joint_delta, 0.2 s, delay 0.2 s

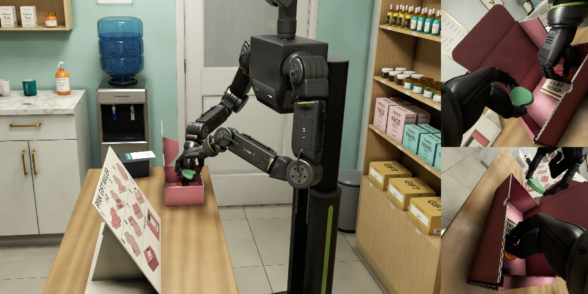R joints -5 46 -36 115 36 -39 -19, 363 -153 31, 17 -3 -99, 54 84 7, 9, tips 13 29 104, 20 51 105, 5 51 105, -8 34 55, -18 33 50. L joints 1 16 -49 120 -7 -59 21, 382 -37 115, 24 -13 -96, -79 55 -27, 41, tips 12 -11 105, 20 -64 105, 5 -66 105, -8 -36 47, -18 -35 43. Torso joints 887. Base. Camera 802 1561 768, -30 -90 -32, -95 31 1

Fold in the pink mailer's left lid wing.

R499496492479507518489514t506490502i500499500m500499500r500500500l500500499 L570440482315582482455485t502467491i498515497m500519494r500500500l500500500 T499 B500500500
